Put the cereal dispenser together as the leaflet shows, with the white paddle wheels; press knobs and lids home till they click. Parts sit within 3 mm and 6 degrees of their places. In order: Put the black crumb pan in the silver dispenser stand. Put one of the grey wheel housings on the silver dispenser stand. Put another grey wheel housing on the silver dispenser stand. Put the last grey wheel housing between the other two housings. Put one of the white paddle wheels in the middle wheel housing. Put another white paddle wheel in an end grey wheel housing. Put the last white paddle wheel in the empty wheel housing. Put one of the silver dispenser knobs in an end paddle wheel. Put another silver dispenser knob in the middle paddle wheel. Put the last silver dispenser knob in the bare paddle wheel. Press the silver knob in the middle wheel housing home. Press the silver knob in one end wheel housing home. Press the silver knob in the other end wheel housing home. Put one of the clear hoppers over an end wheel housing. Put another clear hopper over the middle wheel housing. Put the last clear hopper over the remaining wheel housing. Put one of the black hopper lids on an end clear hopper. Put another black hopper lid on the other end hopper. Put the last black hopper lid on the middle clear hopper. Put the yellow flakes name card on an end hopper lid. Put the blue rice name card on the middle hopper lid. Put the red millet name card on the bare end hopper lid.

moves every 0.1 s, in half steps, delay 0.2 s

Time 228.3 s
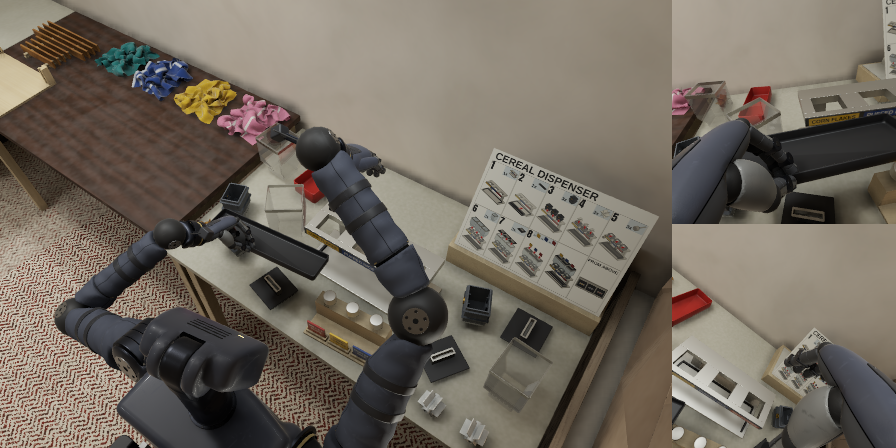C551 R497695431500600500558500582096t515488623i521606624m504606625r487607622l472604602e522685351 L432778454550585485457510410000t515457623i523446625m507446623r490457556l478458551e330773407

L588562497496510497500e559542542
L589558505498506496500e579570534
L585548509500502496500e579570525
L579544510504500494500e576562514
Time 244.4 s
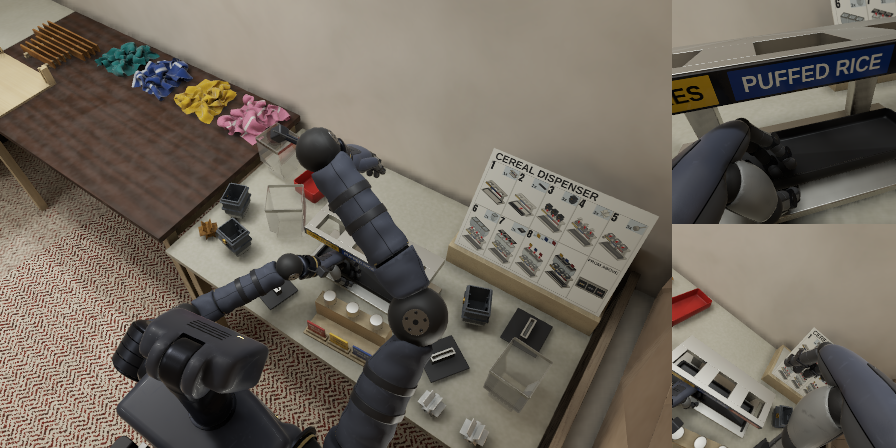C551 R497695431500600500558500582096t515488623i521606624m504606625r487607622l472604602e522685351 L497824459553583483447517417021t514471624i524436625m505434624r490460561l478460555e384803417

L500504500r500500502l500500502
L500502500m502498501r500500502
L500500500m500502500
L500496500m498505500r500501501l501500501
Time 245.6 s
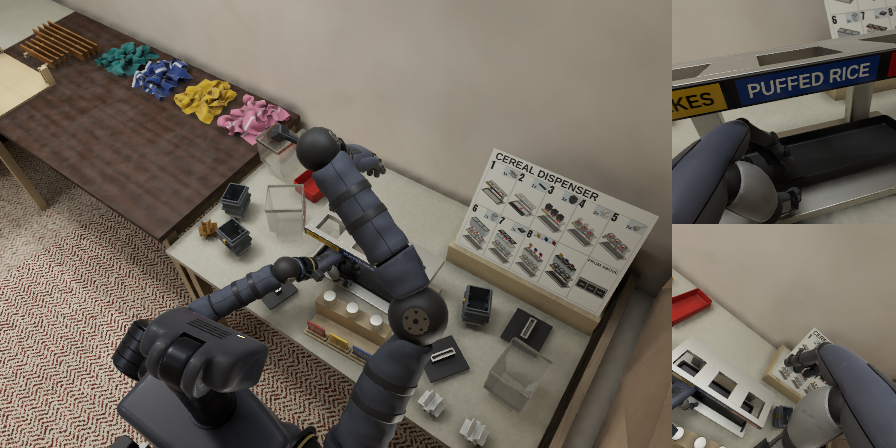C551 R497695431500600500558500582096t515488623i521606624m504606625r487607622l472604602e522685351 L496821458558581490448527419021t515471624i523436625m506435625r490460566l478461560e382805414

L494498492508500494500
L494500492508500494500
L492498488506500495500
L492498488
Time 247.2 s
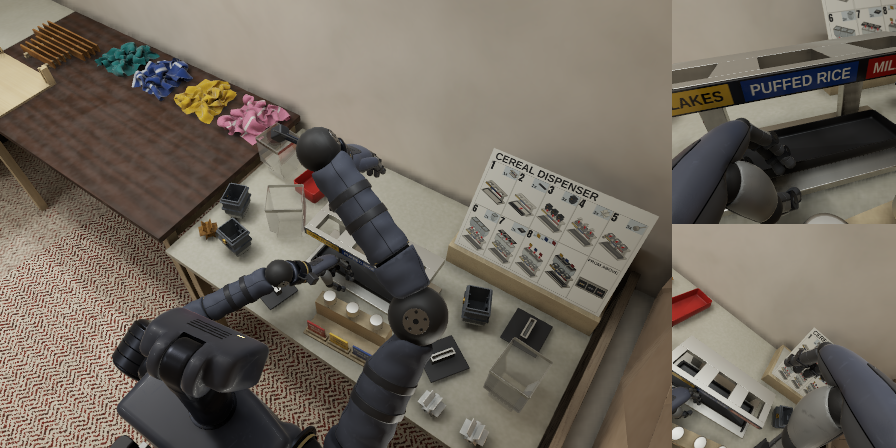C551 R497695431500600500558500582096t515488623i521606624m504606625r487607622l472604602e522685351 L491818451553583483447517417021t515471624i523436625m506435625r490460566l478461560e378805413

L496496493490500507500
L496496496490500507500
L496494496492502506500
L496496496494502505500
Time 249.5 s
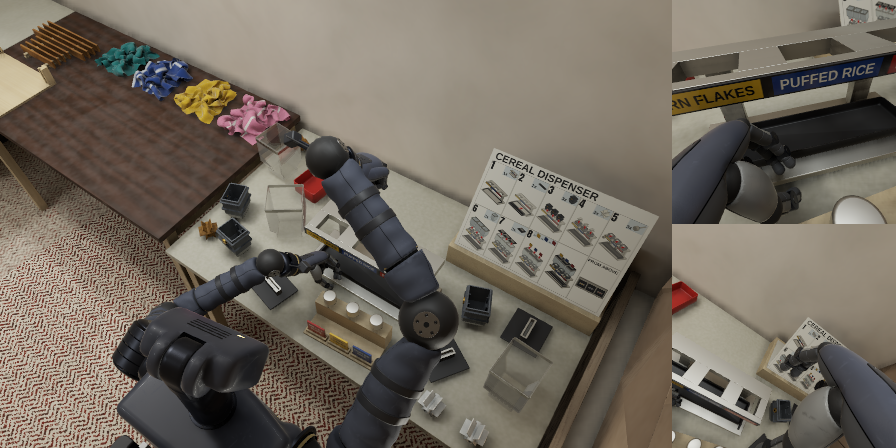C551 R508707431500600500570500572084t515498625i524596626m506598625r490540566l479539560e530691350 L476816456546586479449507414021t515471624i523436625m506435625r490460566l478461560e368799416

R572578498500532500500t500498500i500501500m501500500r500500501e536530491 L413466536504492512500
R573578500500530500500l500500501 L419458540504494513500
R574576497500530500500t500496499 L426454541505494515500
R572578498498530501500 L436456538504494513500
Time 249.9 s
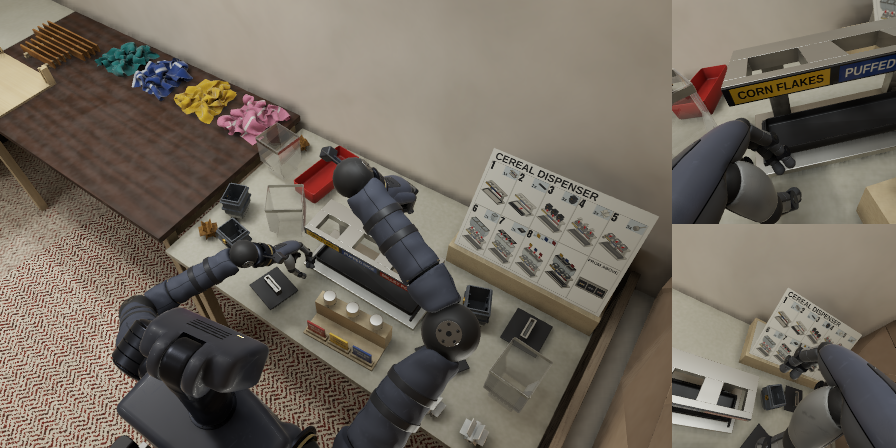C551 R523724431500600500584500554080t515500625i524595626m507595625r490540566l479539559e539698348 L457810464540590485453506412021t515471624i523436625m506435625r490460566l478461560e353788419

R572578498500532500500 L453466527503496510500
R572576498500532500500 L470480517501498506500
R572576498500530500500e520534499 L487492509500498504500
R574578497499530498500e516532501
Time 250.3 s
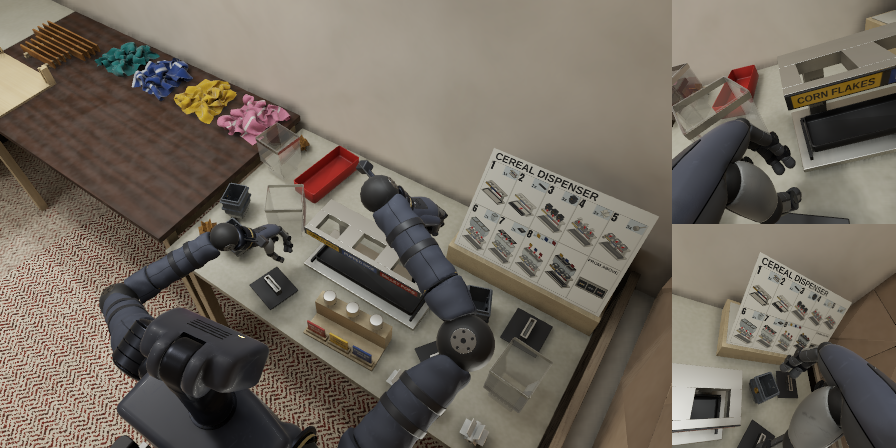C551 R539740430500600500594500533082t515499624i524595626m507595625r490540566l479539560e545707347 L446803470534593488456505411021t515471624i523436625m506435625r490460566l478461560e348780421

R572578498499532498500e513538505 L502500499
R571578499500532500500e511540508
R571578499500530500500e508540507
R570580497500530500500e505540511
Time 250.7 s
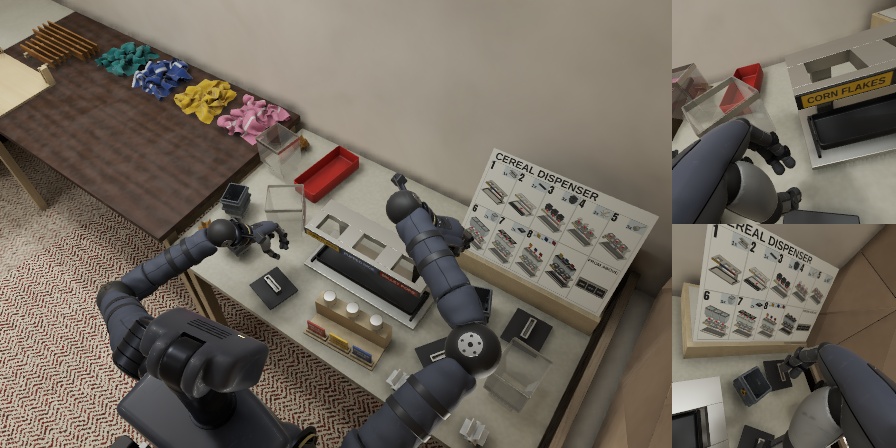C551 R554757430500600500600500510082t515498624i524595626m507595625r490540566l479539560e548715348 L445802470533594488456504410021t515471624i523436625m506435625r490460566l478461560e348780421

R568580498502528499500
R566580499502528499500
R564584498500528500500
R557586499499524498500
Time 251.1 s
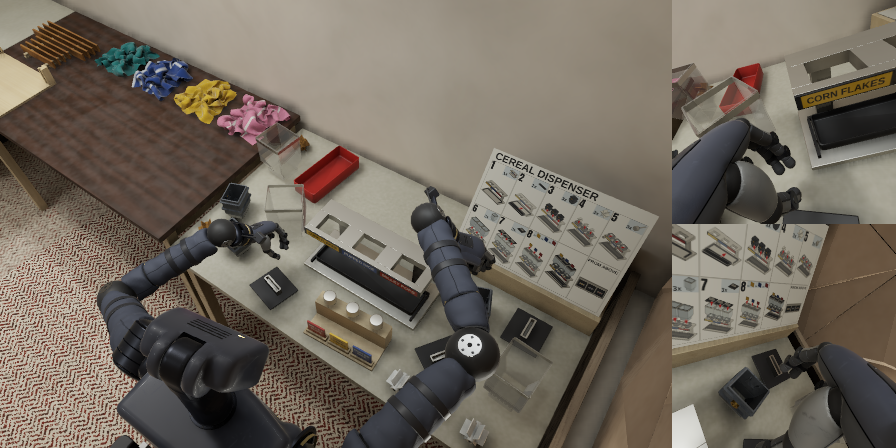C551 R569775429499600500599501488082t515498624i524595626m507595625r490540566l479539560e549724351 L446802470533594488456504410021t515471624i523436625m506435625r490460566l478461560e348780421

R545588500499518498500
R530582498500514500500
R514564497
R504540498e497518504
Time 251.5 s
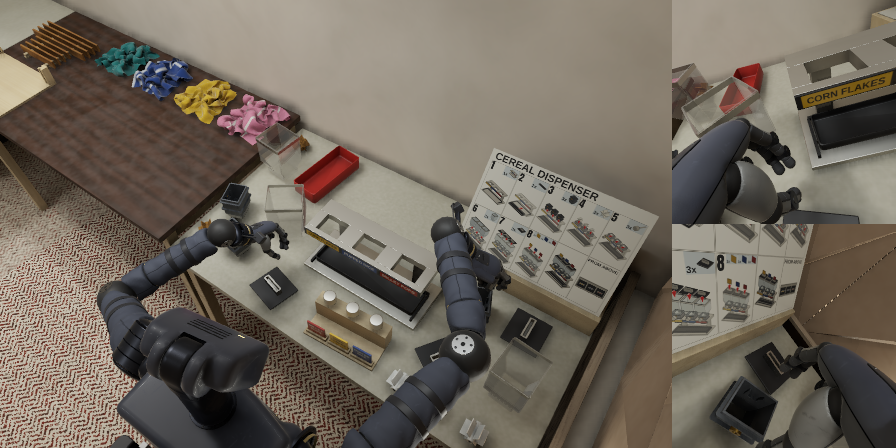C551 R579793429499600499596501474082t515498624i524595626m507595625r490540566l479539560e546736356 L446802470533594488456504410021t515471624i523436625m506435625r490460566l478461560e348780421

R498518501e497502504
hold
hold
hold
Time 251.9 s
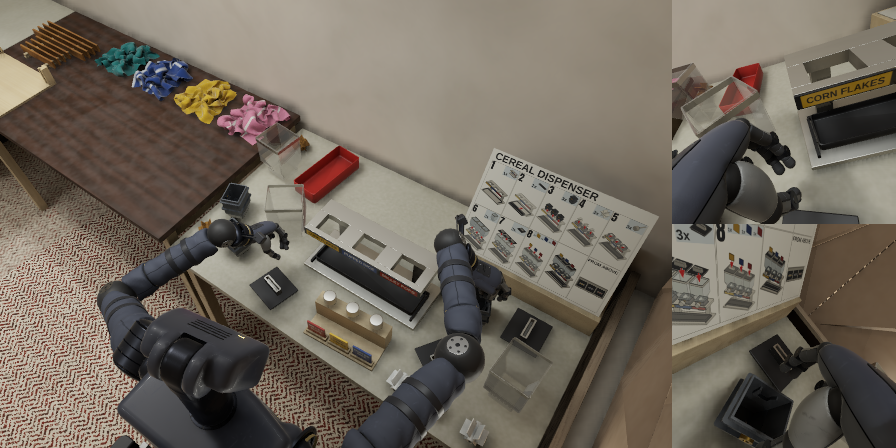C551 R580799429499600500596500473082t515498624i524595626m507595625r490540566l479539560e546738356 L446802470533594488456504410021t515471624i523436625m506435625r490460566l478461560e348780421

R499516498t500506500i500496500m500495500
R499530498502500499500
R499538498t500506500i500496500m500495500
R499536498t500506500i500496500m500495500
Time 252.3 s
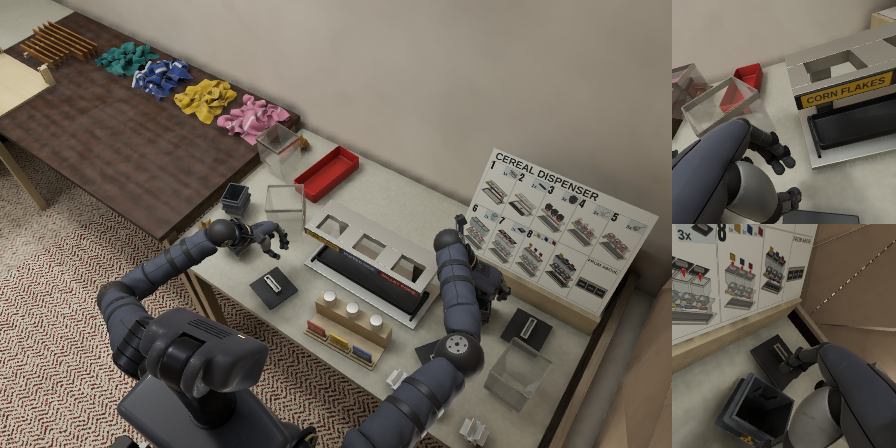C551 R580802429500600500596500473074t515503624i524592626m507592625r490540566l479539560e546739356 L446802470533594488456504410021t515471624i523436625m506435625r490460566l478461560e348780421

R499524498t500506500i500496500m500495500
Rt500505500i500496500m500495500
R500500500t500505500i500496500m500495500
Rt500505500i500496500m500495500
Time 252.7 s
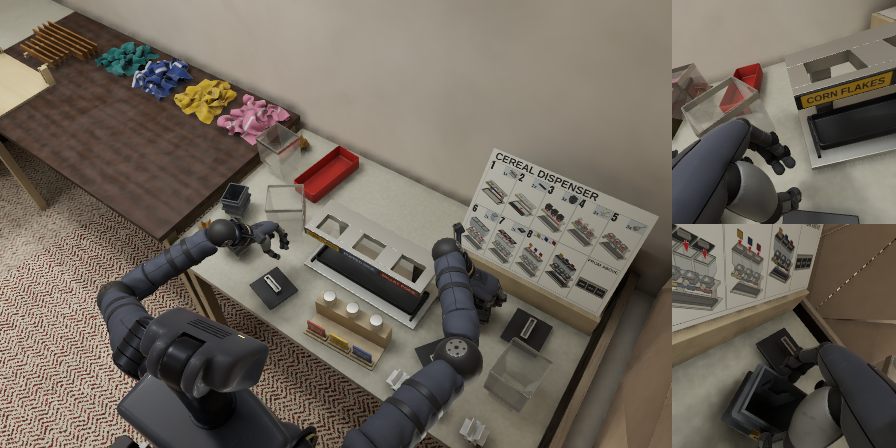C551 R580807429500600501596500473062t515509624i524587626m507586625r490540566l479539560e546742356 L446802470533594488456504410021t515471624i523436625m506435625r490460566l478461560e348780421

Ri500496500m500499500
Rt500499500i500496500
Rt500501500i500501500m500499500
Rt500509500i500497500m500495499r500500498l500500499
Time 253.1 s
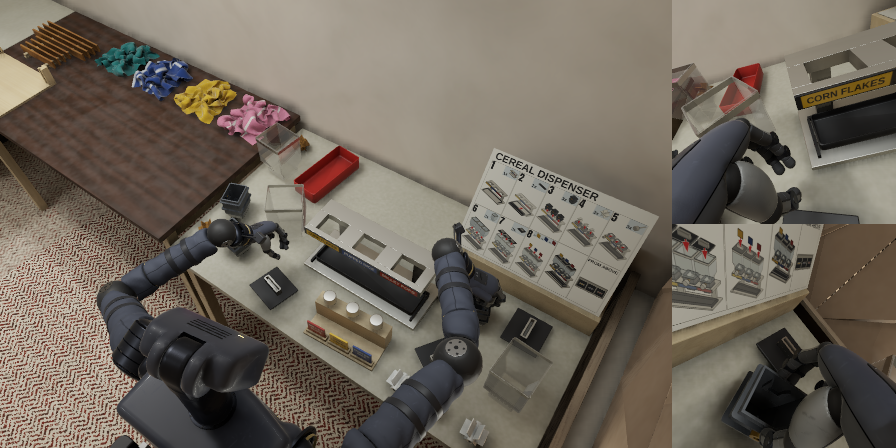C551 R580807429500600500596500473058t515510624i524584626m507584625r490540566l479539560e546742356 L446802470533594488456504410021t515471624i523436625m506435625r490460566l478461560e348780421

Rt501518498i499493499m499491498r500500497l501500497
Rt501523497i499489499m499489498r500500497
Rr500500497l501500497
Rt501523496i499489499m500487497r500500497
R500496500r500500497l500500498
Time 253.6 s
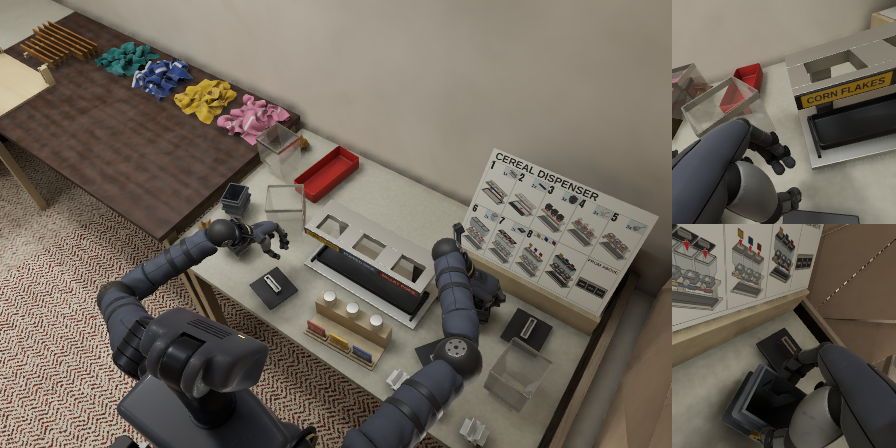C551 R580807429500600500596500473055t515513624i524582625m506584625r490540563l479539556e546742356 L446802470533594488456504410021t515471624i523436625m506435625r490460566l478461560e348780421

R500480500r500500497l500500498
R500458500
R497428499499494498500r500501497l500501498
R491408500499488498500e512444483
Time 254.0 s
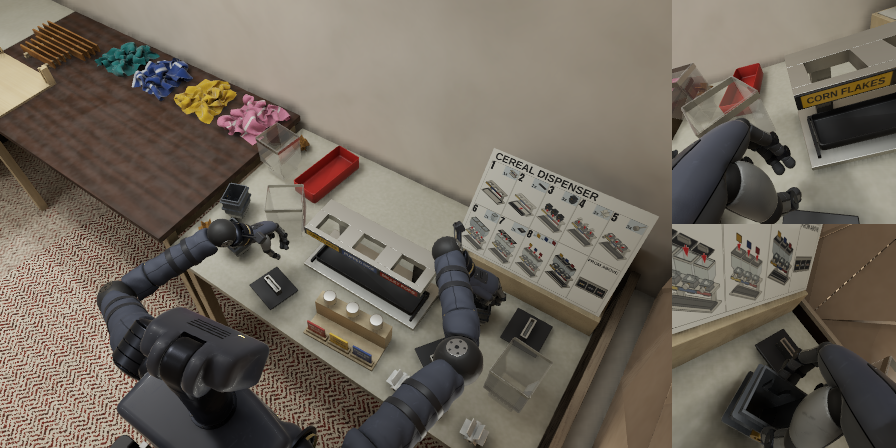C551 R580801429500600500596500473055t515513624i523582625m506584625r490540559l479539554e546740356 L446802470533594488456504410021t515471624i523436625m506435625r490460566l478461560e348780421

R484400499500478500500l500501498
R475402499498470501500r500501498l500501498
R470410499498464501500
R469420500500462500500
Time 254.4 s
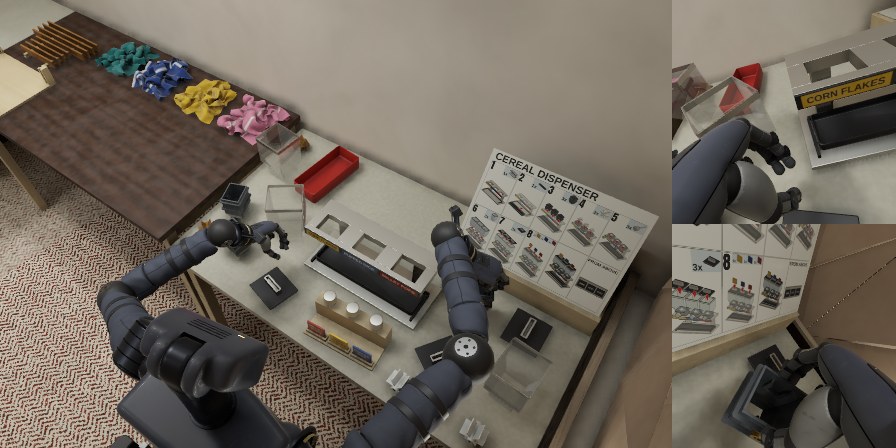C551 R576783429500600500599499488055t515513624i523582625m506584625r490541557l478541552e550729351 L446802470533594488456504410021t515471624i523436625m506435625r490460566l478461560e348780421

R468428502499462498500r499502499l500501499
R465434506499464498500e505462478
R460442509500464500500e502464481
R456448510500462500500
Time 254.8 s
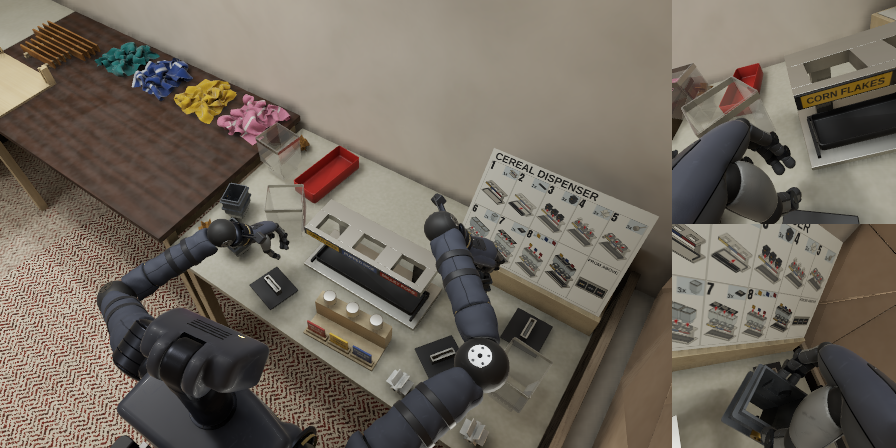C551 R568765430502600500598498519055t515513624i523582625m506584625r490543556l478542551e552720345 L446802470533594488456504410021t515471624i523436625m506435625r490460566l478461560e348780421

R452456515498462501500
R446464518499464503500
R440472523501462502500
R437480526501462502500
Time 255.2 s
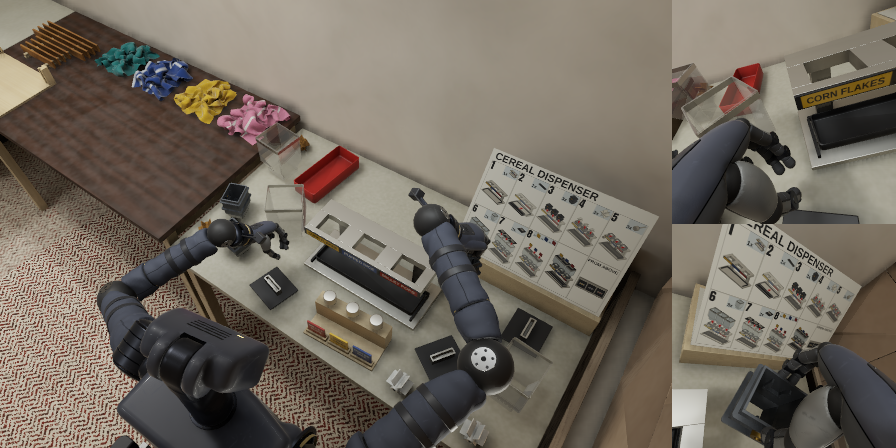C551 R557757433501600499589499546055t515513624i523582625m506584625r490543556l478542551e552716343 L446802470533594488456504410021t515471624i523436625m506435625r490460566l478461560e348780421

R435486527501464502500
R434494528501464502500e490494512
R435502527501464502500
R439512526502466499500
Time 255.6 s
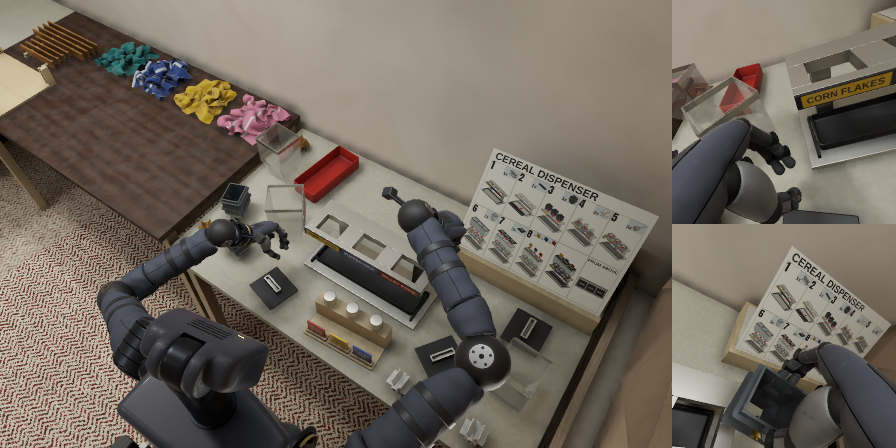C551 R543754439500600500573500568055t515513624i523582625m506584625r490543556l478542551e550715345 L446802470533594488456504410021t515471624i523436625m506435625r490460566l478461560e348780421

R450530520501474502500
R467546514501482502500
R484550508500490500500
R496546502
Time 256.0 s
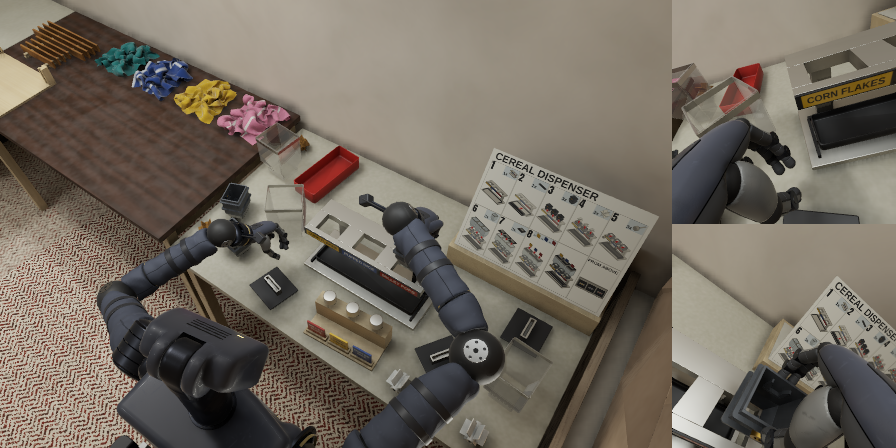C551 R534760443500600500561500579055t515513624i523582625m506584625r490543556l478542551e550718347 L445802470533594488456504410021t515471624i523436625m506435625r490460566l478461560e348780421

R499528498
hold
R500498500
hold
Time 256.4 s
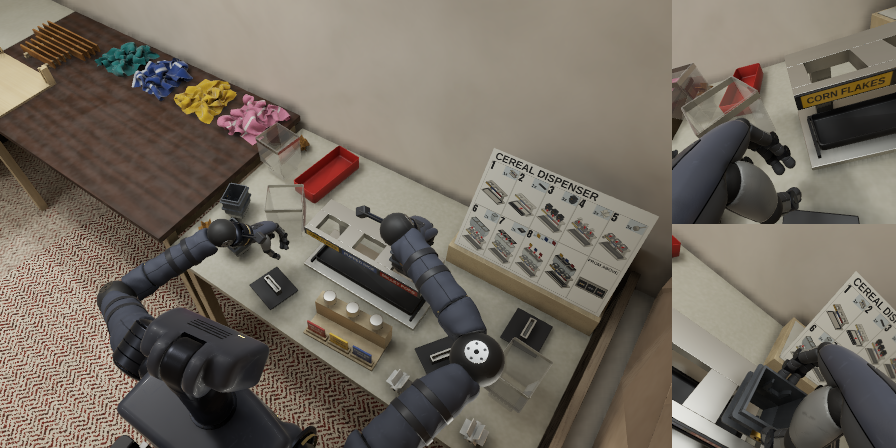C551 R534767443500600500560500580055t515513624i523582625m506584625r490543556l478542551e550721348 L446802470533594488456504410021t515471624i523436625m506435625r490460566l478461560e348780421

hold
R499502498
R499506498
R499510498
R499510498501502502500
R499510498e500498500
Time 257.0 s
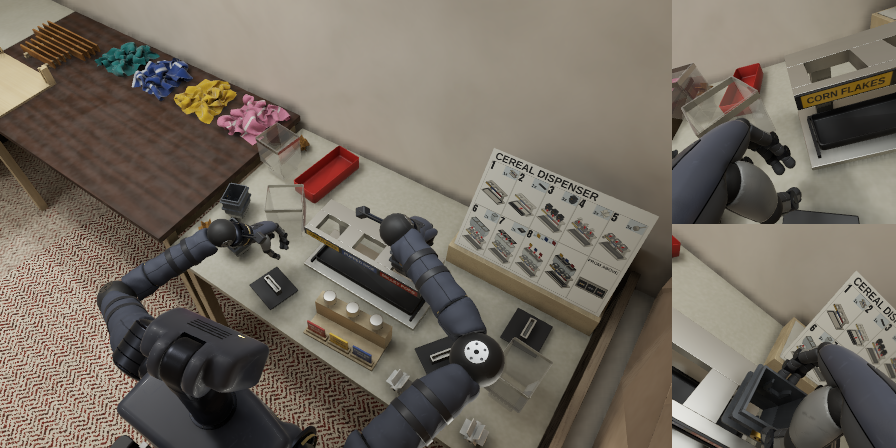C551 R533768443500600500560500580055t515513624i523582625m506584625r490543556l478542551e550722348 L446802470533594488456504410021t515471624i523436625m506435625r490460566l478461560e348780421

R499510498
R499510498
R500510500
R500510500
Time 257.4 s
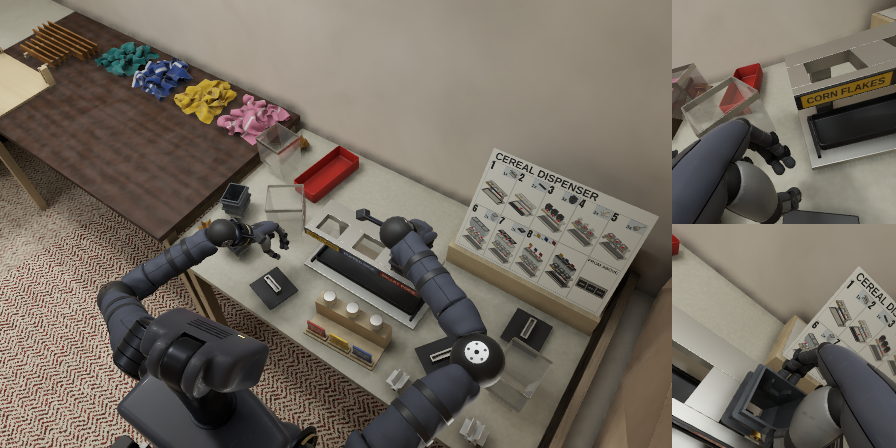C551 R533770443499600501560500580055t515513624i523582625m506584625r490543556l478542551e551722348 L446802470533594488456504410021t515471624i523436625m506435625r490460566l478461560e348780421

R500510500
R500508500
R500508500
R499510498
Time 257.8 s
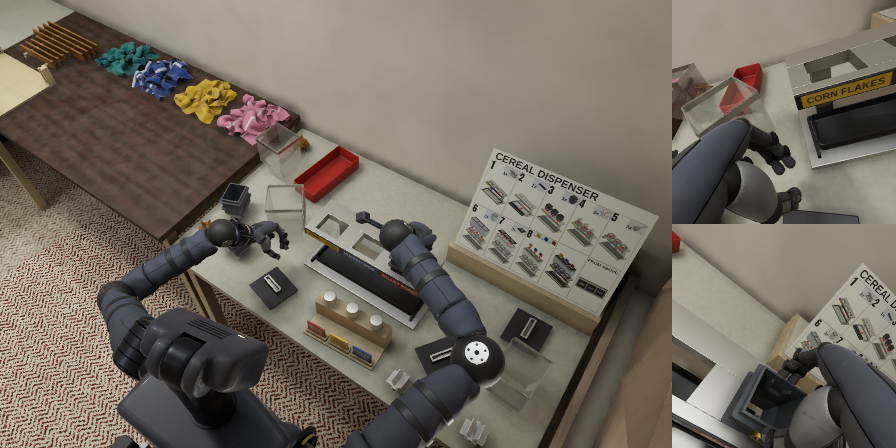C551 R533772443499600501560500580055t515513624i523582625m506584625r490543556l478542551e551723348 L446802470533594488456504410021t515471624i523436625m506435625r490460566l478461560e348780421

R499510498
R500510500
R500510500
R500510500
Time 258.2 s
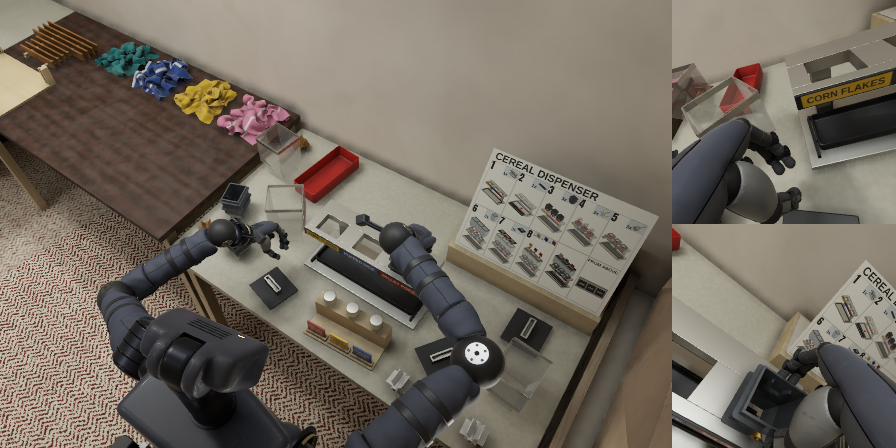C551 R533775443499600501560500580055t515513624i523582625m506584625r490543556l478542551e551725348 L446802470533594488456504410021t515471624i523436625m506435625r490460566l478461560e348780421

R500510500
R502510499
R500508500
R500504500
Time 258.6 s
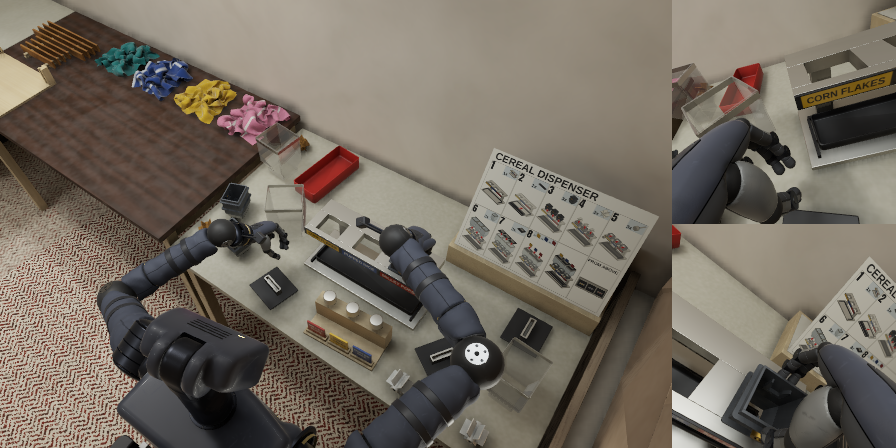C551 R533777443499600501560500580055t515513624i523582625m506584625r490543556l478542551e551726348 L446802470533594488456504410021t515471624i523436625m506435625r490460566l478461560e348780421

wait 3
R500504500t501517498i500492499m500490498
Rt500506500i500497500m500497500
R499502498t500499500i500501500m500501500
R500500500t500498500i500502500m500502500
Rt500497500i500503500m500504500
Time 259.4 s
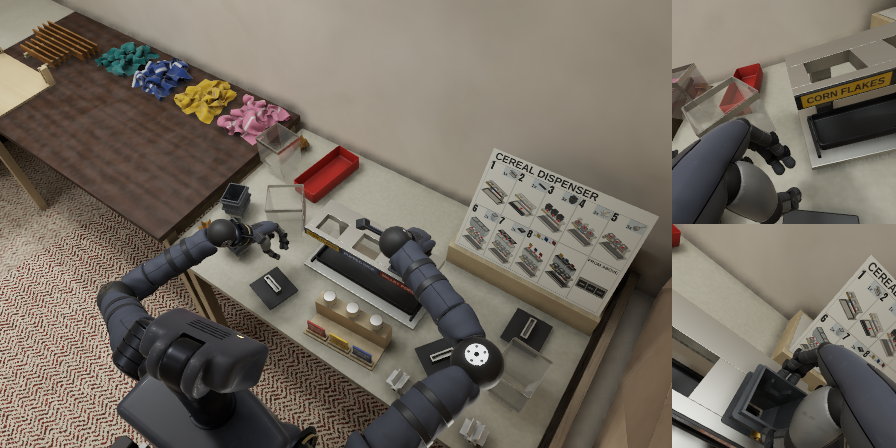C551 R533778443500600501560500580058t515511624i524584625m506584625r490543556l478542551e551726348 L445802470533594488456504410021t515471624i523436625m506435625r490460566l478461560e348780421

Rt500496500i500504500m500505500
Rt500490500i500508500m500508500r500498504l501498503
Rt500492500i500506500m500505500r500499504l500499503
Rr500498507l501498506
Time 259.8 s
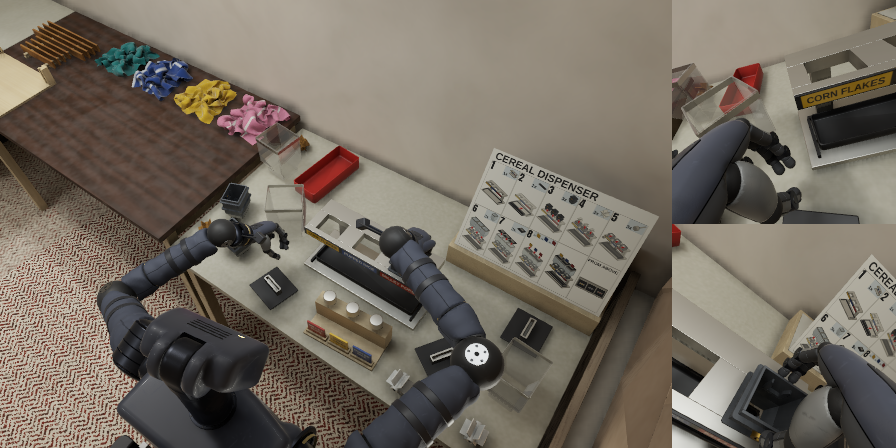C551 R533778443499600501560500580072t515504624i524591625m506591625r490542558l478541552e551726348 L446802470533594488456504410021t515471624i523436625m506435625r490460566l478461560e348780421

Rr500500504l500499503
R499490498r500500504l501498503 L495492503t500509500i500491500m500491500
R499472498r500500502l501499503 L487478509501498502500t500517500i500482500m500483500
R501450497r500500502 L475460521503498505500t500524500i500476500m500476500
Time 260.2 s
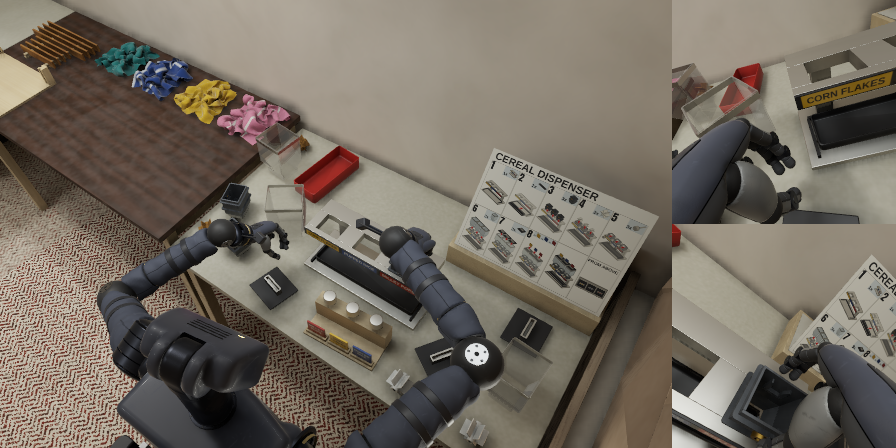C551 R533776443499600501560500580076t515501624i524592625m506592625r490541563l478539557e551726348 L445801471533594488456504410030t515476624i523431626m506430626r490460566l478461560e348780421

R503434496r500500502e496466496 L462444532504496509500t500526500i500474500m500475500
R506436486l500500501e500462487 L452438544505494511500t500522500i500480500m500479500
R509452469r500499501 L449438554506494513500i500488499
R517474449 L447446564506496513500
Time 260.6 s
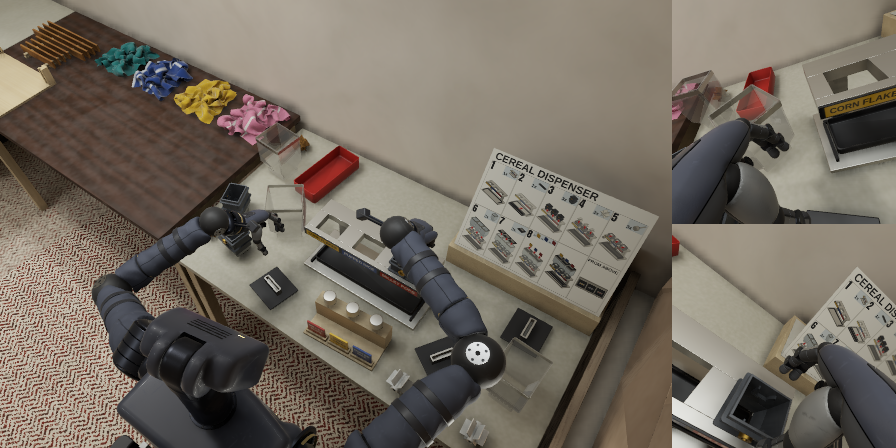C551 R534764441500600501560500580076t515501624i524592625m506592625r490541565l479539559e551720346 L436790479527596492459504409091t515506625i524400626m506401626r490460566l478461560e346773424

R525490432 L449458572504494513500
R525500429 L450472580504494513500
R521504443 L450486585504494512500
R512502465 L450496589504494512500
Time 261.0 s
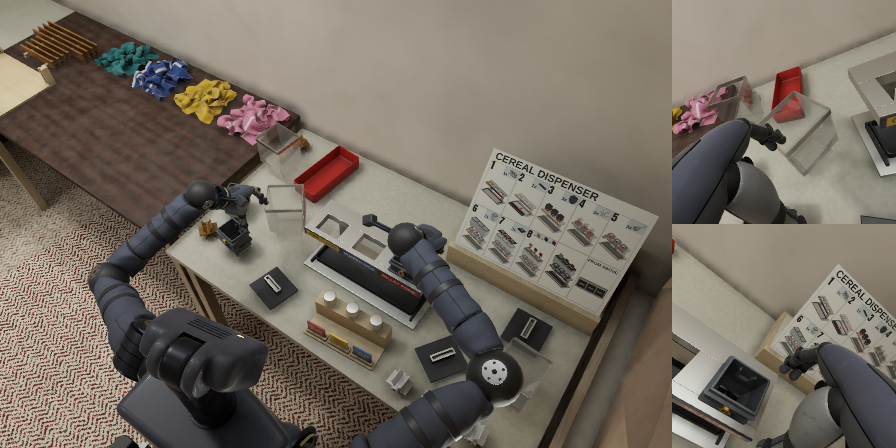C551 R538762429500600501560499580076t515501624i524592625m506592625r490540566l479539559e558719334 L426782493519598496462504408095t515509624i523398625m506398626r490460566l478461560e347767428

R504500485 L451504591502494513500
L453510590503494514500
L455514589504494513500
L456520586504494512500
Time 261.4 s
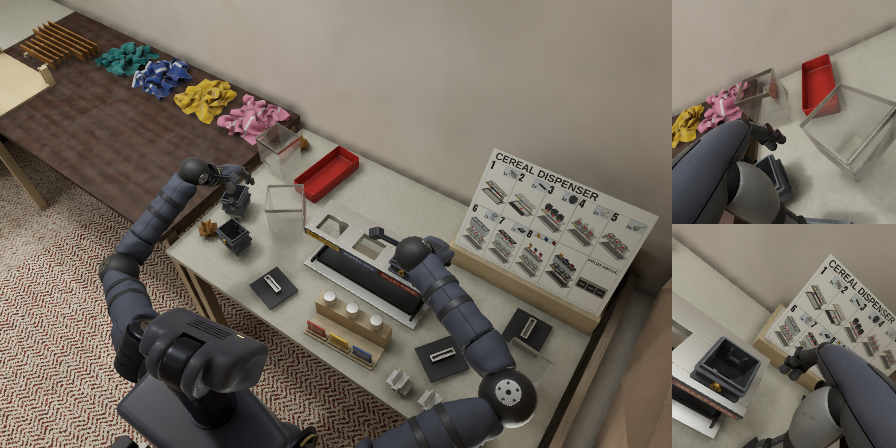C551 R540762424500600501560500580076t515501624i524592625m506592625r490540566l479539559e560719330 L414783515509600498466501406096t515509624i523398625m506398626r490460566l478461560e354765433

L458526583504494512500
L466538570503494510500
L476550550504496507500
L486554529
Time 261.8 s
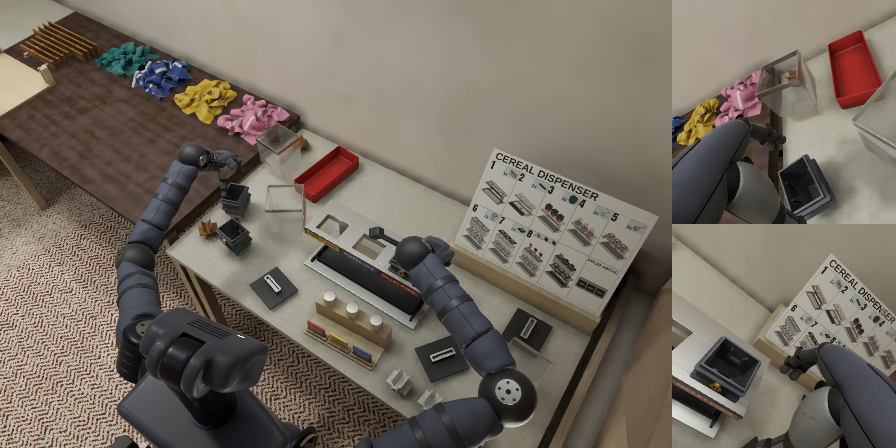C551 R540762424500600501560500580076t515501624i524592625m506592625r490540566l479539559e560719330 L406788530502600499469500405096t515509624i523398625m506398626r490460566l478461560e364764439

R500500500 L495550512
L499534503501498502500
L500516500
hold
